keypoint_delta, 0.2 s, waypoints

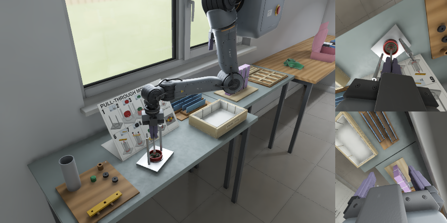R 290 445 1514, 0 100 0, -36 0 93, 94. L -76 655 906, 0 100 0, -99 0 -15, 7. Base. Camera 799, -1 51 86, 100 2 0

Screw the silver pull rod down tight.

R500500500 L501503500514499520487499482 B500500500
